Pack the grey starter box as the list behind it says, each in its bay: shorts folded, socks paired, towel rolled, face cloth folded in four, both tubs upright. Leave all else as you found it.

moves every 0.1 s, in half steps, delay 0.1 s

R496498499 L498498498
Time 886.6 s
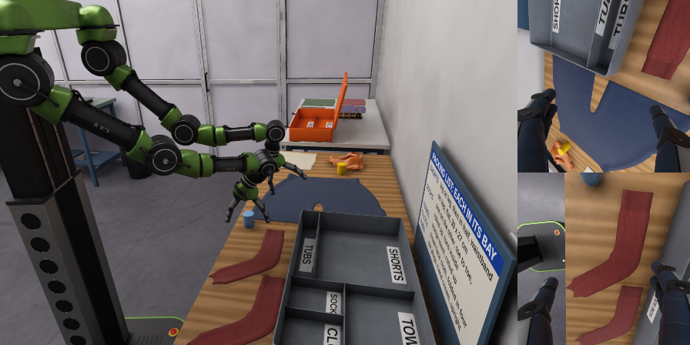C525 R483671514500600500600500498126t500425646i512574647m488574647e424590480 L524659559548588499412548502126t500575645i512426647m488426647e426597560

R500496498502496498500 L498496500502502500500
R508494499501492496500 L501492504502506500500
R516492498503486491500 L504486510506514497500
R524488496506480487500 L509482517508520497500
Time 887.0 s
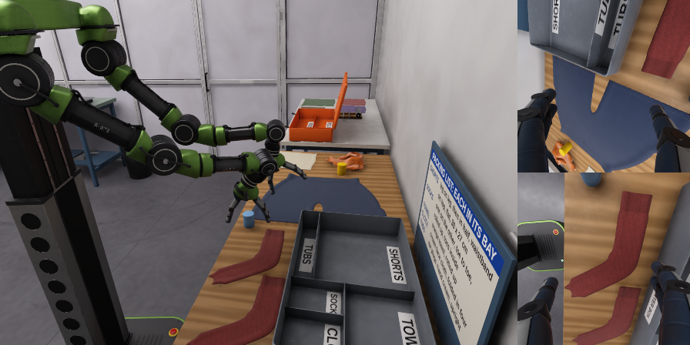C525 R485670514502600501600498502126t500425646i512574647m488574647e425589480 L525658559548588498413548506126t500575645i512426647m488426647e426596561

R530486497507472483500 L509480521510524496500
R536482496507468481500 L510476525510526498500
R538480496505466479500 L510476525512528498500
R538478494505464481500 L508474527512530500500
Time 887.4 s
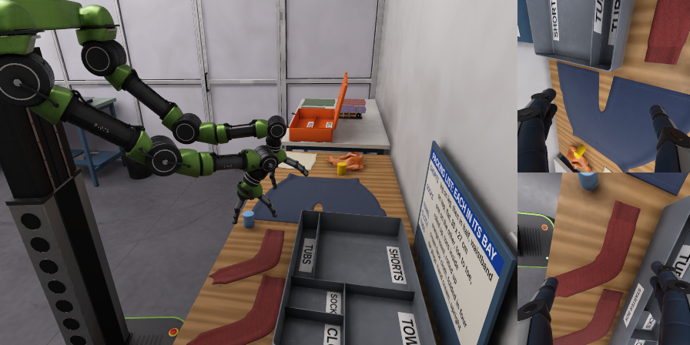C525 R491668514512599507597487520126t500425646i512574647m488574647e424590479 L527655564549587496415549522126t500575645i512426647m488426647e427595562

R536476494503462481500 L506476527514530500500
R534474495501462482500 L505474530514530502500
R531474493501462482500 L505474530514530502500
R529474491500462484500 L503474530515530504500
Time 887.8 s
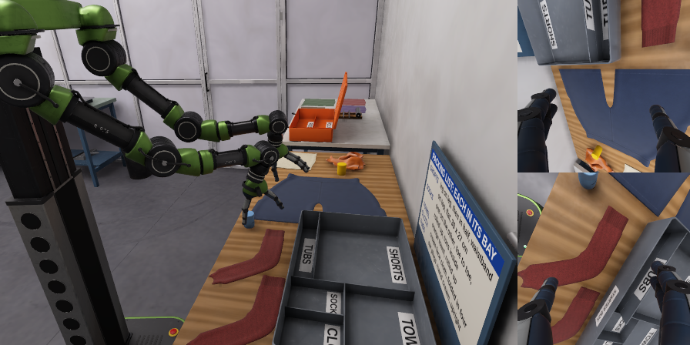C525 R498664513521597512587476542126t500425646i512574647m488574647e423591479 L528651569547588494421545542126t500575645i512426647m488426647e429594563

R529472491498462484500 L501474530515530504500
R527470490496462486500 L499474531515528506500
R524468488496460486500 L497474533515528506500
R524468486494460487500 L495474533515528508500
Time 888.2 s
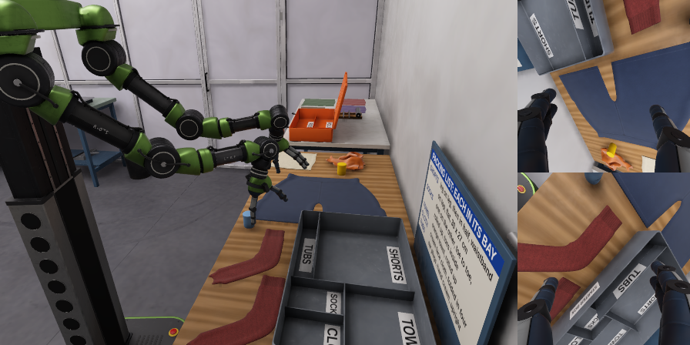C525 R504659512526595517572470562126t500425646i512574647m488574647e423592479 L529647575543590493429538559126t500575645i512426647m488426647e430592564

R522468484492462487500 L493474533515528508500
R520466485490462489500 L493472533516528510500
R518464483489462492500 L491472536516526512500
R517464479489462492500 L489472536514526512500
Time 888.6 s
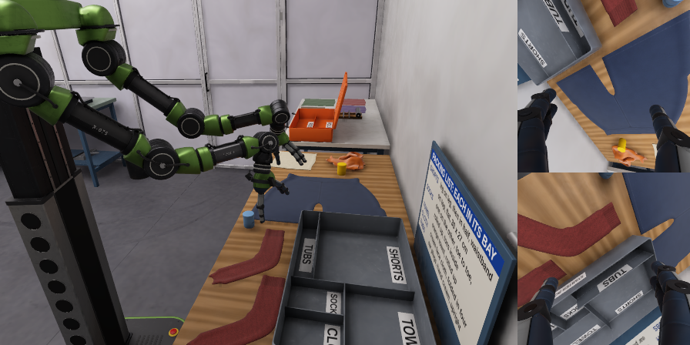C525 R508653509528594518553469579126t500425646i512574647m488574647e422593478 L528642581537593495439528574126t500575645i512426647m488426647e431591566

R515464477487462492500 L485472537514526514500
R512464476485462492500 L486472539514526514500
R510462472481462495500 L484470539517524516500
R510462470481464497500 L484468541517524516500
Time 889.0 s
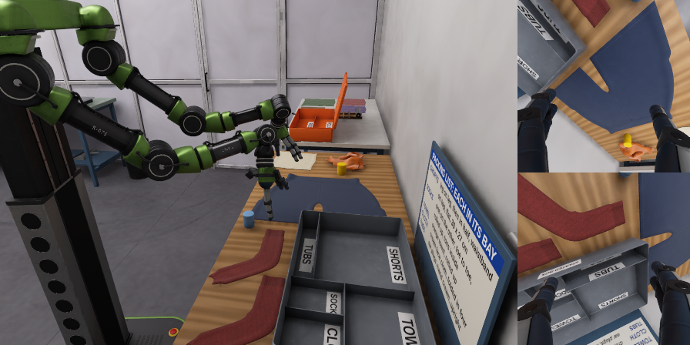C525 R511647505527595516531475592126t500425646i512574647m488574647e421594478 L526638589528596498450516585126t500575645i512426647m488426647e433590567

R507460469479464497500 L482468539517522518500
R507460465477466497500 L480468542515522518500
R504458463476466500500 L478466542515522520500
R502456461474468500500 L477464544515520520500
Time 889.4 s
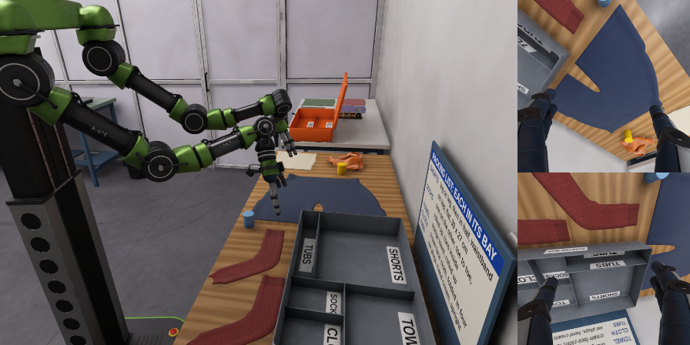C525 R513640499525596509510488599126t500425646i512574647m488574647e421594477 L522632597517599504462503592126t500575645i512426647m488426647e434588569

R500454460474468502500 L474462542516520522500
R497452456472470502500 L474462542516518522500
R497450454470472505500 L472460543516518522500
R494450450469472507500 L472460543516518524500
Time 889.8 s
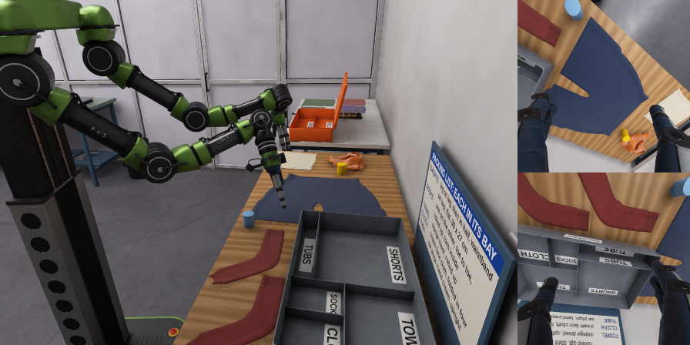C525 R513632492523597498491505599126t500425646i512574647m488574647e420595477 L518626605504599512474490596126t500575645i512426647m488426647e435586571

R492448449469474507500 L470458543516516524500
R490444447467476509500 L470456543514516526500
R486444450467480509500 L470456539514514524500
R484446452469482509500 L471458537512512524500
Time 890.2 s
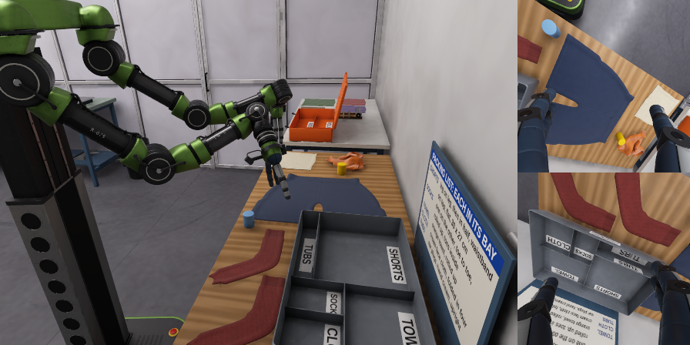C525 R512622482519596482475523594126t500425646i512574647m488574647e419596477 L513619613491597520486478597126t500575645i512426647m488426647e436585572

R485454458475486508500 L474464530511510521500
R489464465479490507500 L479472523509508517500
R492476477486494504500 L486482512
L491488505503502506500
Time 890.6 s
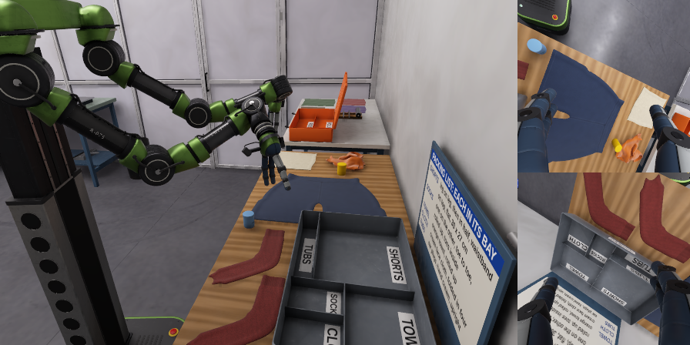C525 R510615476517594470467534588126t500425646i512574647m488574647e419596476 L509614618481595526494472596126t500575645i512426647m488426647e437584573

hold
R497498496
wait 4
R495498497 L495496495
hold
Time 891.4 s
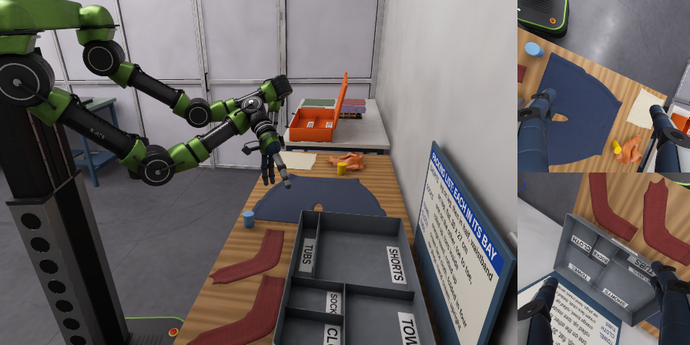C525 R510615476517594469466535588126t500425646i512574647m488574647e419596476 L509613619480594527494472596126t500575645i512426647m488426647e437584573

R495498497
R495498497
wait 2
R499496494499502496500
R501492492498504490500
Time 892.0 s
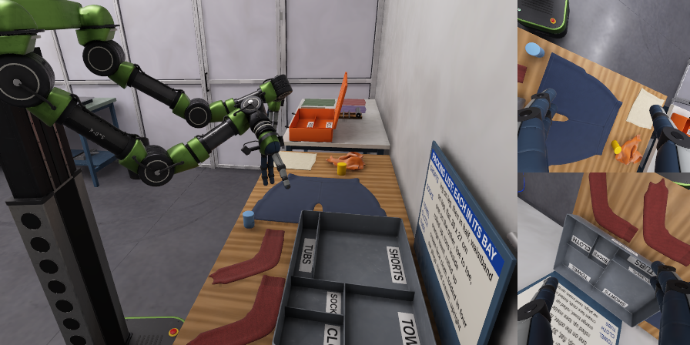C525 R510615475517594469466535588126t500425646i512574647m488574647e418597476 L509613618480594527494472596126t500575645i512426647m488426647e437584573

R504488489498508484500
R506486487499512480500
R508484485498516474500
R508484485500518472500
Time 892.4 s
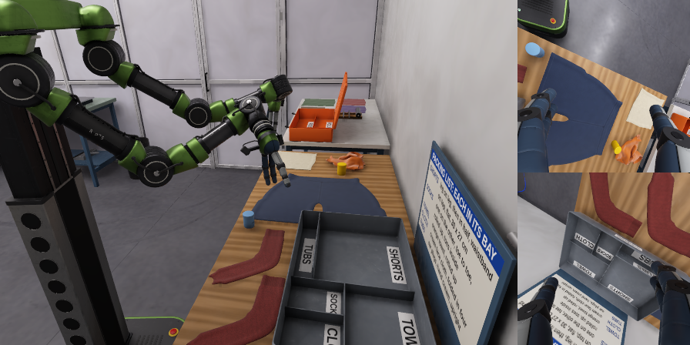C525 R511613474524591467475538589126t500425646i512574647m488574647e418598476 L509613618480594527494472596126t500575645i512426647m488426647e437584573

R510482484499518470500
R510480484499518470500
R510482484497518470500
R508484485498516474500
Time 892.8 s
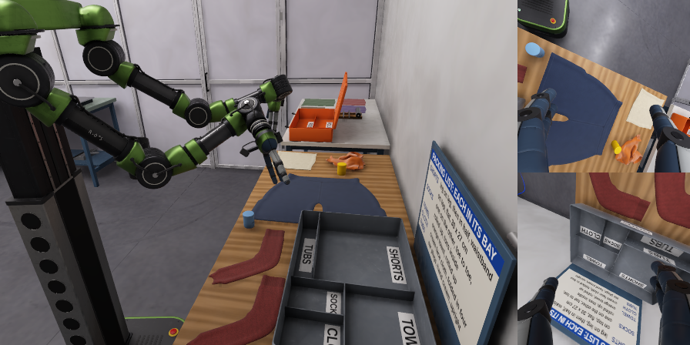C525 R514609471537586463493542590126t500425646i512574647m488574647e416599476 L509613618480594527494472596126t500575645i512426647m488426647e437584573

R506488487499512478500
R504490489500508484500
R501494494498506490500
R499496496
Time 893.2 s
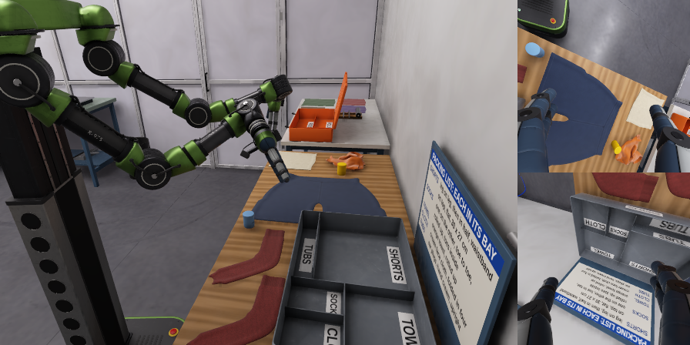C525 R515607469544580460505543590126t500425646i512574647m488574647e416599475 L509613618480594527494472596126t500575645i512426647m488426647e437584573

hold
hold
hold
B501501500
B503505499
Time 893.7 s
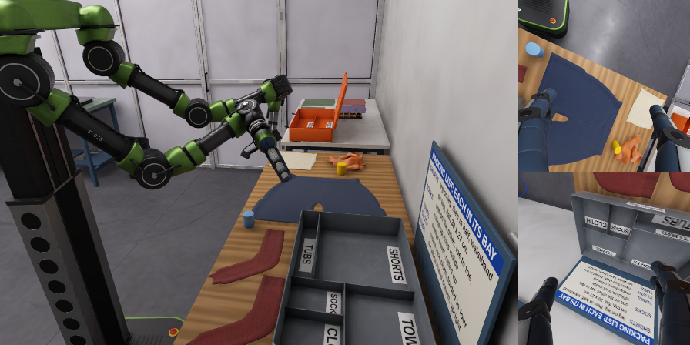C525 R515607469545579459506543590126t500425646i512574647m488574647e416599476 L509613618480594527494472596126t500575645i512426647m488426647e437584573

B506511498
B509517497
B512522496
L499502506 B515527494
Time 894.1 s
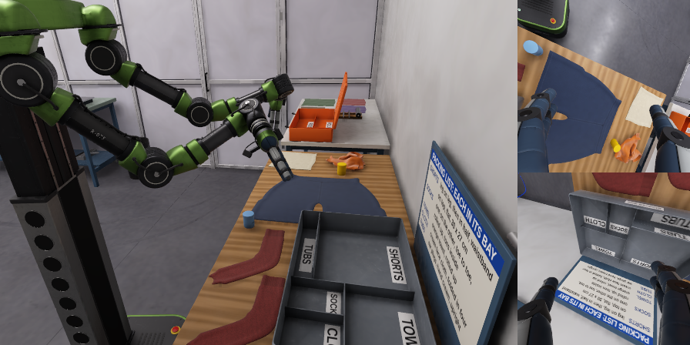C525 R518607473544579459507543590126t500425646i512574647m488574647e420599482 L512612622481594527495471596126t500575645i512426647m488426647e441584579

B518533493
B521538493
B523542492
B525545491
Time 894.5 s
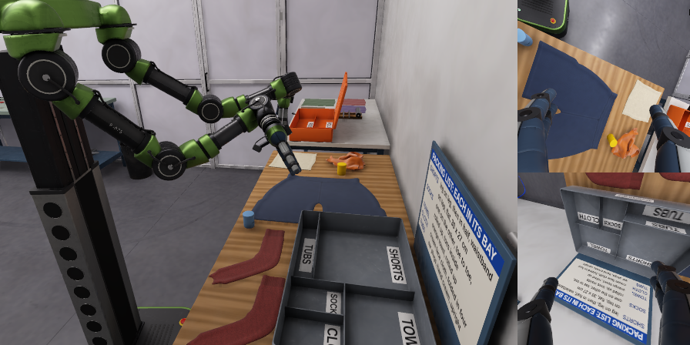C525 R526607484544579458509543590126t500425646i512574647m488574647e429599496 L523613633481594527497471596126t500575645i512426647m488426647e452584593

B528549491
B530553490
B531556489
B532558489
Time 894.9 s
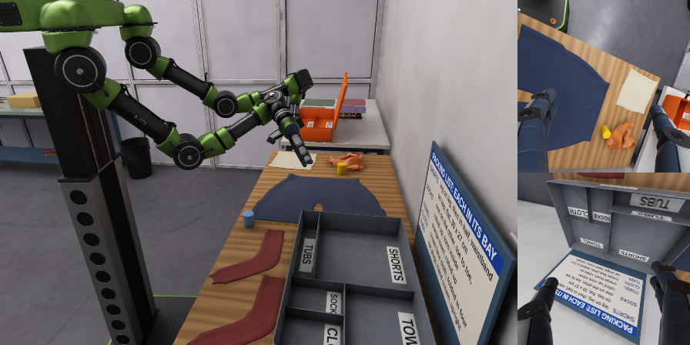C525 R538607501542579456511543589126t500425646i512574647m488574647e442599516 L540613650482594528500471596126t500575645i512426647m488426647e468584612

B534560488
B535562488
B535563488
B535563488
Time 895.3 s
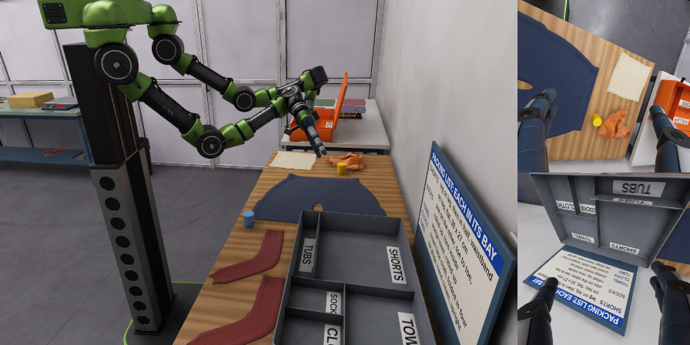C525 R554607520541579455514543589126t500425646i512574647m488574647e458599539 L561613669483594529503472596126t500575645i512426647m488426647e488584634

B535562488
B535562488
B534561488
B534560488
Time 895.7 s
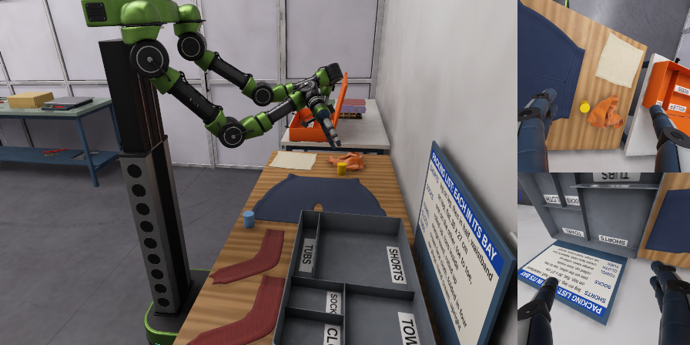C525 R571607540539579453518543588126t500425646i512574647m488574647e475599561 L583613688484594529507472596126t500575645i512426647m488426647e508584655

B533558489
B531555489
B529552490
B527549491
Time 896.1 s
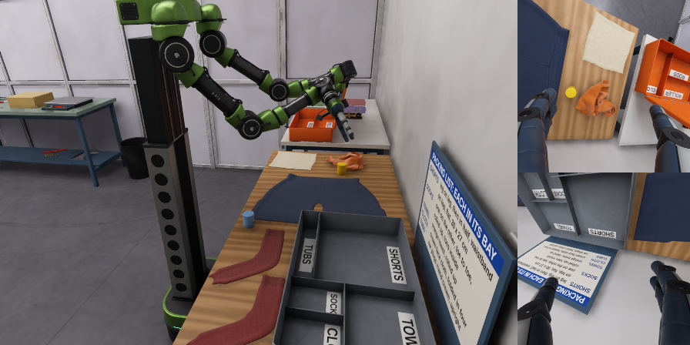C525 R586607556537579452521544588126t500425646i512574647m488574647e491599581 L604613704485594529510472595126t500575645i512426647m488426647e528584674

B525545491
B522540492
B520536493
B517531494
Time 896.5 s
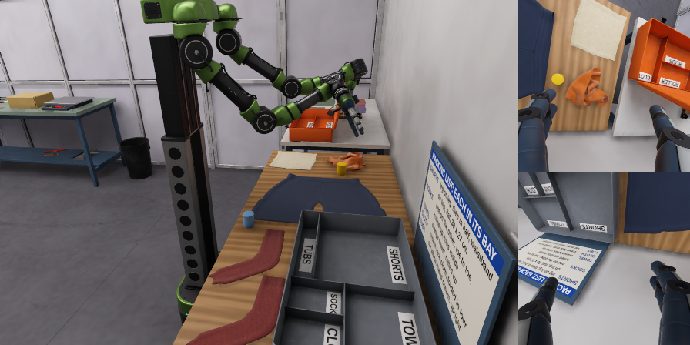C525 R599607569536579451523544587126t500425646i512574647m488574647e503599595 L620613717486594530513472595126t500575645i512426647m488426647e542584687

B514526495
B511521496
B509516497
B506510498
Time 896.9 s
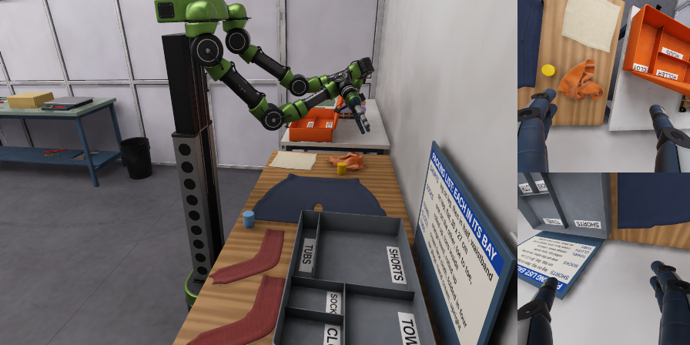C525 R606607576535579450524544587126t500425646i512574647m488574647e510599603 L629613723486594530514472595126t500575645i512426647m488426647e550584694

hold
hold
hold
hold
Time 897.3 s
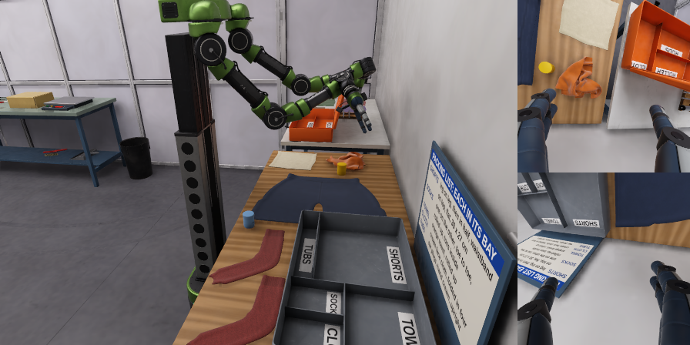C525 R607607577535579450525543587126t500425646i512574647m488574647e511599603 L631613724486594530514472595126t500575645i512426647m488426647e551584695

hold
hold
hold
hold
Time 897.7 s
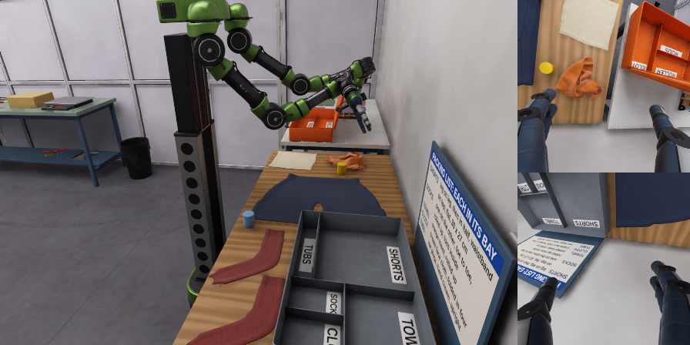C525 R607607577535579450524543587126t500425646i512574647m488574647e511599603 L631613724486594530514472595126t500575645i512426647m488426647e551584695

hold
hold
R499502496503496504500t500507500i500493500m500493500 L496500488498504500500t500492500i500508500m500508500
R503508495504492510500t500512500i500488500m500488500 L497504478494510503500t500488500i500512500m500512500
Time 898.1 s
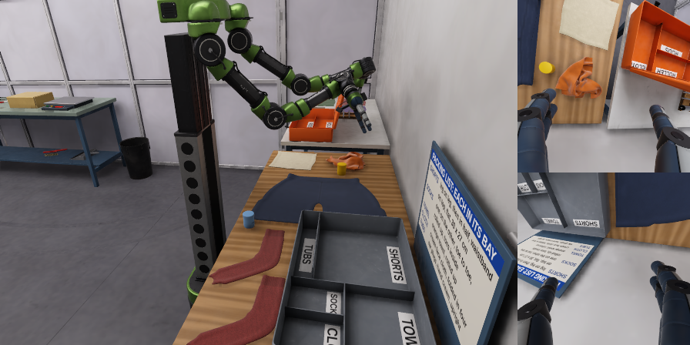C525 R607607577535579450524543587126t500425646i512574647m488574647e511599603 L631613724486594530514472595126t500575645i512426647m488426647e551584695

R509514493506488515500t500511500i500489500m500489500 L498508464490518504500t500488500i500511500m500511500
R511518490509484519500t500511499i500490499m500490499 L499512454488524504500t500489500i500511500m500511500
R514522488512480522500t500511500i500489500m500489500 L497514442486528504500t500489500i500511500m500511500
R514524486512476524500t500511500i500489500m500489500 L494514436485532504500t500489500i500511500m500511500
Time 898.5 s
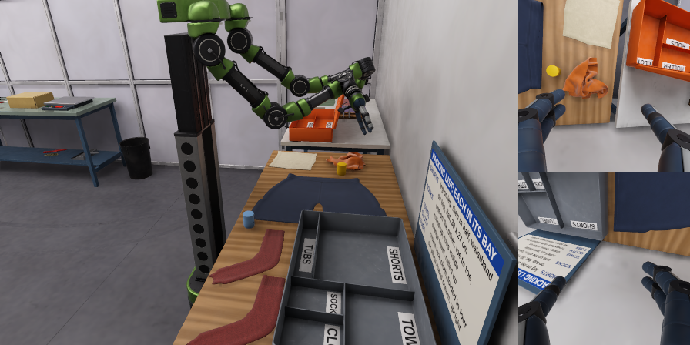C525 R609610576531585456513542590102t500440646i512559647m488559647e513597602 L631615717487596526526478594102t500560646i512441647m488441647e549586692

R514524486512474526500t500512500i500488500m500488500 L493514432485534504500t500489500i500511500m500511500
R512522484512474526500t500511500i500489500m500489500 L493512432485536504500t500489500i500511500m500511500
R514520486512472526500t500511500i500489500m500489500 L492512434486536504500t500489500i500511500m500511500
R514520484512472524500t500511500i500489500m500489500 L492512434486536504500t500489500i500511500m500511500
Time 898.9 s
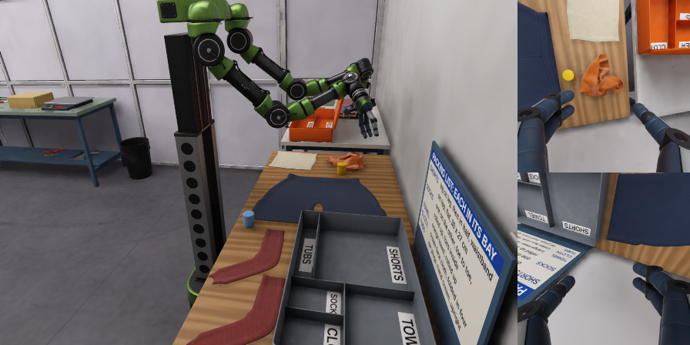C525 R612615574522592467492535593075t500453646i512546647m488546647e516595598 L631618705489597520546487588076t500547646i512454647m488454647e545590689

R514518484514470522500t500506500i500495500m500495500 L490510435486536504500t500497500i500502500m500502500
R513516482514470522500t500502500 L488508433486536504500t500488498i500509499m500509499
R513514482513468520500t500505499i500496499m500496499 L488506433488536502500t500498500i500502500m500502500
R513514480511468519500t500514497i500489498m500489498 L486506435488536502500t500489498i500509499m500509499
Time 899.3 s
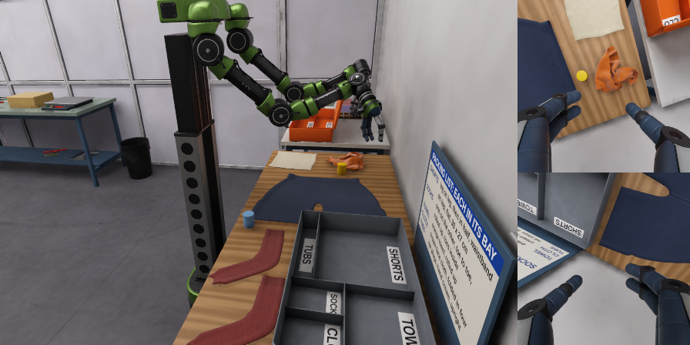C525 R614619571512597478470525592061t500461646i512539647m488539647e519592595 L629620694490599514565495576057t500536645i512463647m488463647e542594686

R513510478513468516500t500503500i500497500m500497500 L486506435488536500500t500502500i500501500m500501500
R512508476513466516500t500498501 L484504436488536500500t500502500
R514508475512466514500i500504501m500504501 L484504436490538500500i500498500m500498500
R516506473510464513500 L482502436490538500500
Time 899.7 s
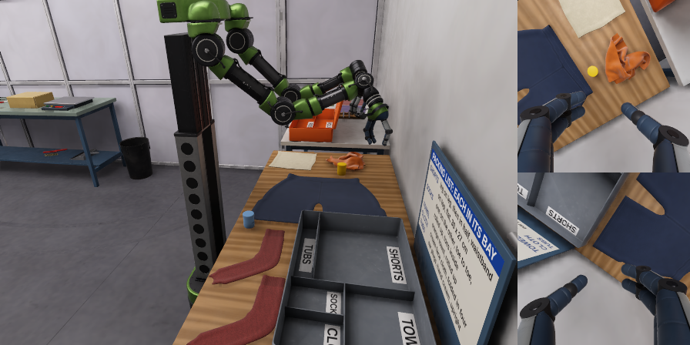C525 R617621568505599487450514585051t500465645i512534646m488534646e521590590 L627621682493599509580500560053t500536645i512466646m488466646e537597684

R518504473510464511500 L480500436491538497500
R517502469509462509500 L478500439491538497500
R517500467511462506500 L478498439491538495500
R519498465511462504500 L479498441491536495500
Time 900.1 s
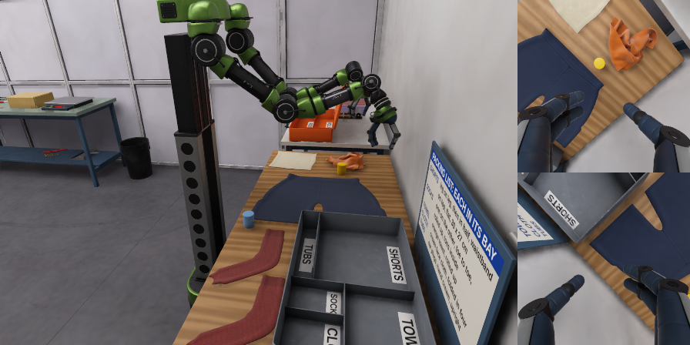C525 R621622563500600493431505572055t500464646i512536647m488536647e524586585 L624622670496600506592502539055t500537645i512465646m488465646e533600682

R519496465509464503500 L477496443491534495500
R519494467508468499500 L478496449491530497500
R514494472506474497500 L481496458493526497500
R511494478504480497500 L487496468495520497500
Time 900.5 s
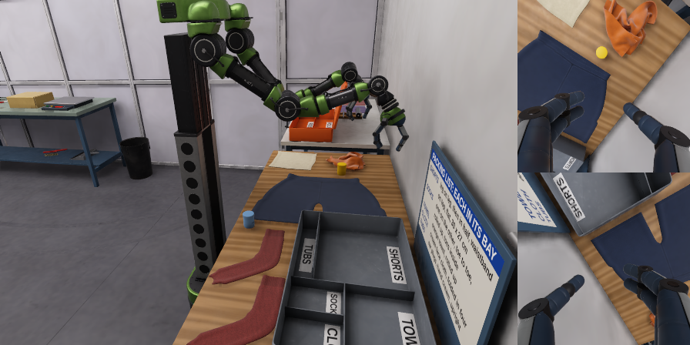C525 R625622556499600499417500556055t500464646i512536647m488536647e526583579 L621621660499600501598501519055t500537645i512465646m488465646e529603681

L491498483
hold
R498498500
hold
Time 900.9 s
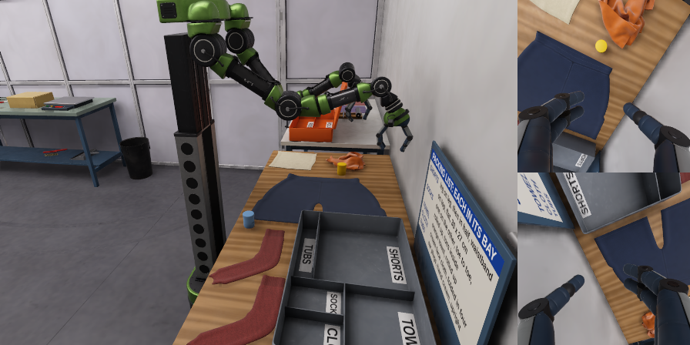C525 R626622554500600500414500550055t500464646i512536647m488536647e527582578 L620621657500600500599500512055t500537645i512465646m488465646e528603680

hold
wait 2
R496498503
R497498505 L498500502
hold
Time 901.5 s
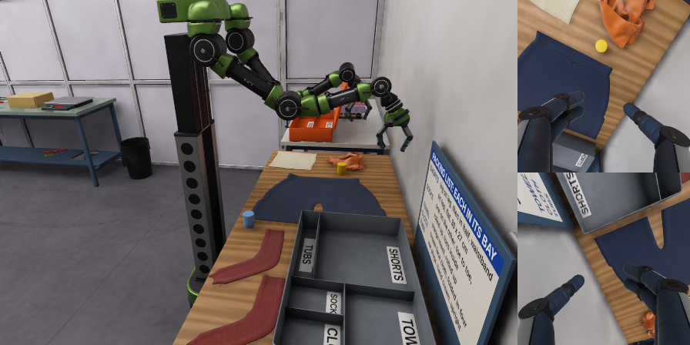C525 R626621554500600500414500550055t500464646i512536647m488536647e527582578 L620621657500600500599500513055t500537645i512465646m488465646e528603680

hold
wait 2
R496504501 L498502500
R496512501e504508497 L498510500e504510499
R496522501e504520497 L496522501e504522499
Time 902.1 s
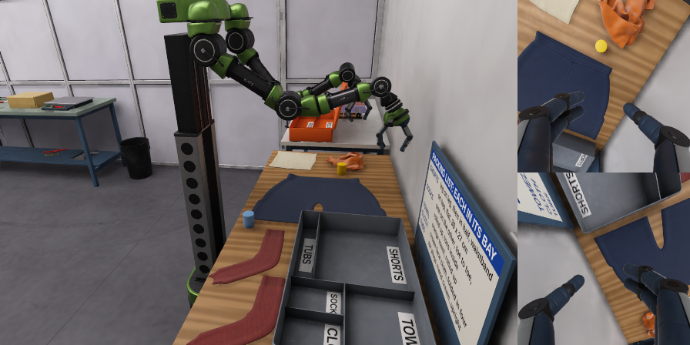C525 R626622555500600500414500550055t500464646i512536647m488536647e526582578 L620622657500600500599500513055t500537645i512465646m488465646e528604681

R496532501e506530497 L496534503e504534499
R498542500e504536497 L498542502e504540499
R498552500e504542499 L498552500e502546500
R498558500e504546499 L498558500e500550500
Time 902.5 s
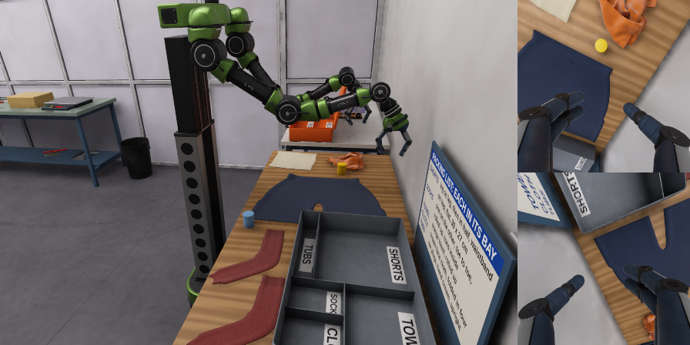C525 R626629555500600500414500550055t500464646i512536647m488536647e526590578 L620628657500600500599500513055t500537645i512465646m488465646e528611681

R496556503e504546499 L498556500e500550500
R496552503e504546499 L498552500e502548500
R496548503e504544499 L498548500e504548499
R498548500e504544497 L498548500e504548499
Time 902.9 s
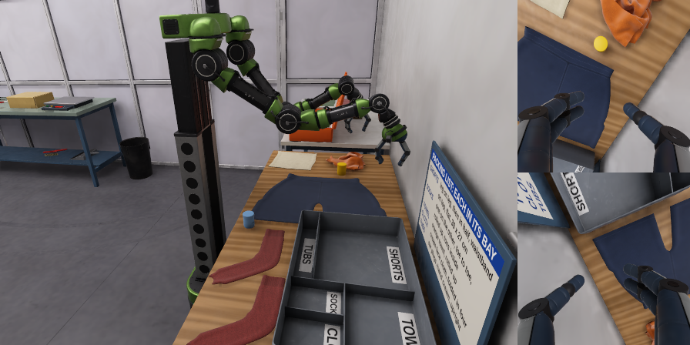C525 R626639555500600500414500550055t500464646i512536647m488536647e526599578 L620639657500600500599500513055t500537645i512465646m488465646e528620681

R498548500e504544497 L498550500e504548499
R498546500e504544497 L498548500e504548499
R498548500e504546497 L498548500e504548499
R496550501e504546497 L496550501e504550499
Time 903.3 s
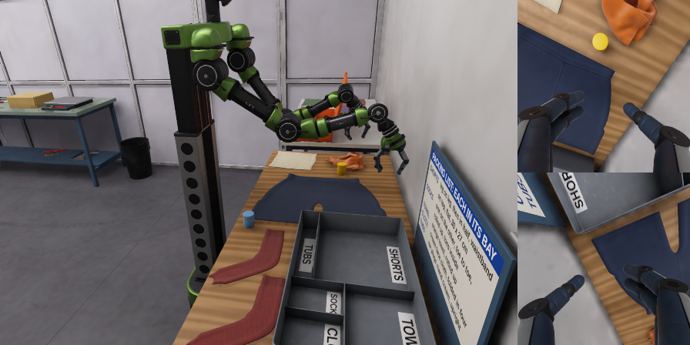C525 R626648555500600500414500550055t500464646i512536647m488536647e526608578 L620648657500600500599500513055t500537645i512465646m488465646e528630681

R496550501e504546497 L496548501e504548499
R496546501e504544497 L498546500e504548499
R498546500e504544497 L498548500e504548499
R498550500e504546497 L498550502e504548499
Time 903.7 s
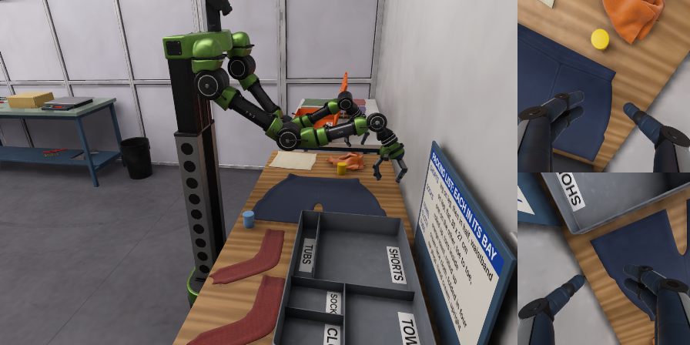C525 R626657555500600500414500550055t500464646i512536647m488536647e526617578 L620657657500600500599500513055t500537645i512465646m488465646e528639681

R498552500e504546497 L498552502e502550500
R496552501e504546497 L498552500e502550500
R496546501e504546499 L498548500e504548499
R496548501e504546499 L498548500e504548499
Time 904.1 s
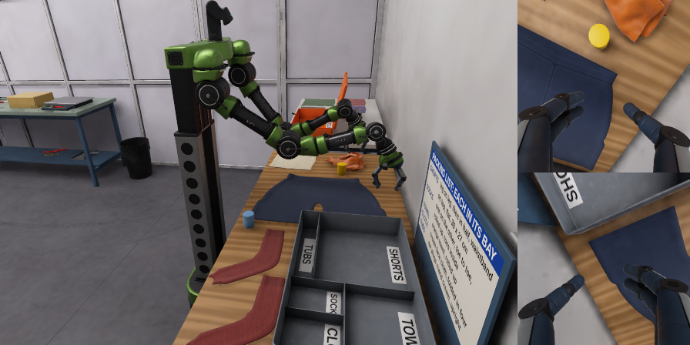C525 R626667555500600500414500550055t500464646i512536647m488536647e526626578 L620666657500600500599500513055t500537645i512465646m488465646e528648681

R498546500e504544499 L498546500e504548499
R498548500e504544499 L498548500e504548499
R498548502e504544499 L498548500e504548499
R498550502e504546499 L498550500e502548500
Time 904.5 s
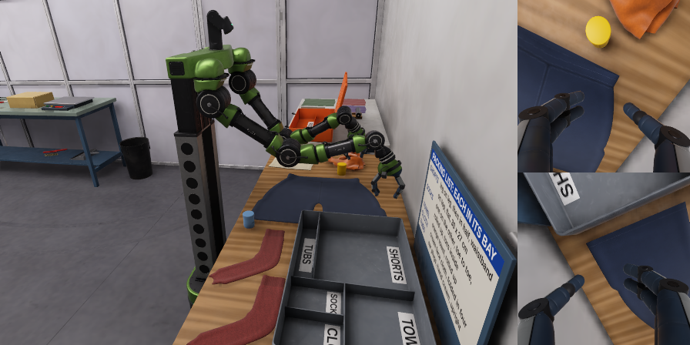C525 R626675555500600500414500550055t500464646i512536647m488536647e526635578 L620675657500600500599500513055t500537645i512465646m488465646e528657681

R498550500e504546499 L498550500e502548500
R498544500e504546497 L496546501e504548499
R496536501e506544497 L498536500e508546499
R496524501e504534497 L498526500e508534499
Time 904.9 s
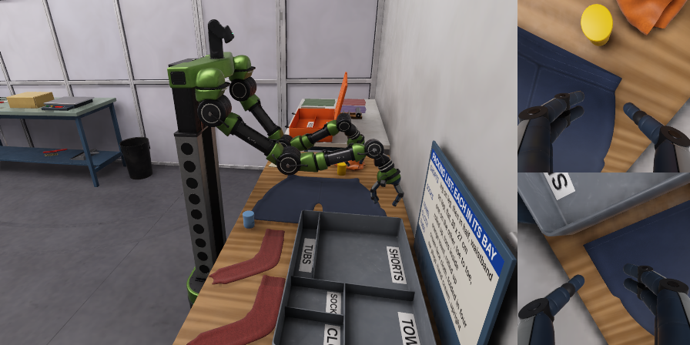C525 R626684555500600500414500550055t500464646i512536647m488536647e526644578 L620684657500600500599500513055t500537645i512465646m488465646e528666681

R496514501e504518497 L498514500e506520499
hold
hold
hold
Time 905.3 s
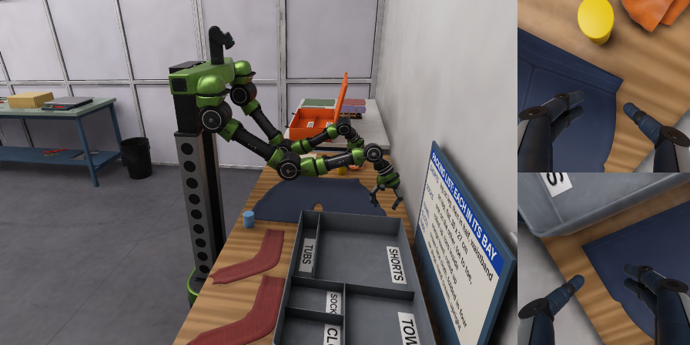C525 R626687555500600500414500550055t500464646i512536647m488536647e527647578 L620687657500600500599500513055t500537645i512465646m488465646e529669680

R498510500 L498510502
R496520501 L498522502
R496536499502500502500 L497536505500500502500
R493546497 L497546505
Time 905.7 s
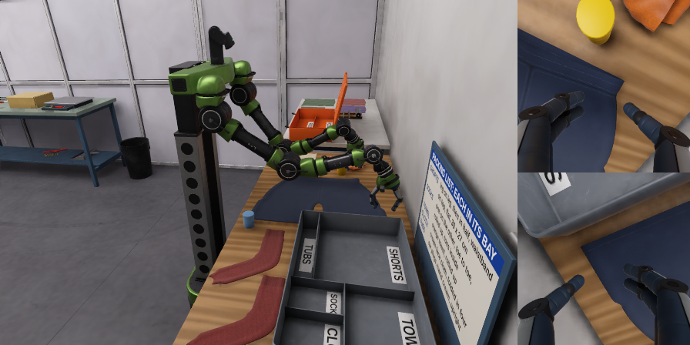C525 R626690555499600500414499550055t500464646i512536647m488536647e526648578 L620690658500600500599500513055t500537645i512465646m488465646e528669681

R493556497502498502500 L497556505498500502500
R491562497 L496562503498500502500
R491560497502500502500 L496562503499500504500
R493554497 L498556502
